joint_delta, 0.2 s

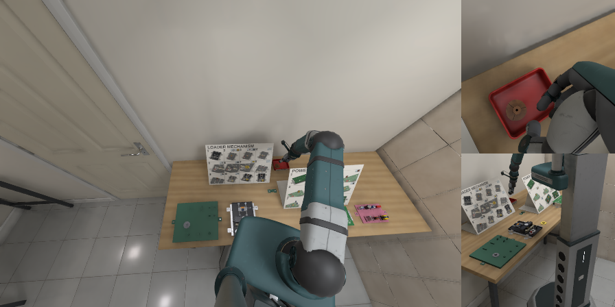R joints -2 75 74 19 48, 640 55 77, -26 44 -86, 66 -57 -49, 9, tips 18 30 106, 18 64 108, 6 44 70. Torso joints 936. Base. Head 20 56. Camera 6 198 1004, 52 19 -83, 35 -94 0

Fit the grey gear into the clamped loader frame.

R501403625462433501t500499501i500500500m500500504
